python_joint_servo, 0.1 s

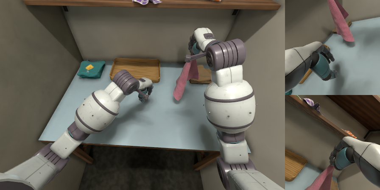R joints 34 17 -10 128 4 -77 18, 701 -191 1186, 58 1 -82, 82 1 58, 0, tips 22 55 150, 30 68 152, 6 69 153. L joints 32 24 -35 118 23 -79 18, 601 25 932, 6 -3 -100, -89 46 -7, 42, tips 21 -27 153, 30 -88 155, 6 -89 154. Torso joints 554. Base. Camera 124 6 1528, 63 5 -78, 8 -100 0
right.servo_j([0.585, 0.298, -0.168, 2.238, 0.077, -1.345, 0.314])
right.gripper.move(0.000)
right.move_thumb(0.022, 0.055, 0.150)
right.move_index(0.030, 0.068, 0.152)
right.move_middle(0.006, 0.069, 0.153)
left.servo_j([0.553, 0.418, -0.606, 2.055, 0.399, -1.384, 0.316])
left.gripper.move(0.042)
left.move_thumb(0.021, -0.027, 0.153)
left.move_index(0.030, -0.088, 0.155)
left.move_middle(0.006, -0.089, 0.154)
torso.move(0.554)
base.move(0.000, 0.000, 0.000)

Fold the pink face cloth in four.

right.move_thumb(0.023, 0.065, 0.146)
right.move_index(0.030, 0.060, 0.150)
right.move_middle(0.007, 0.065, 0.152)
left.gripper.move(0.041)
left.move_index(0.030, -0.088, 0.154)
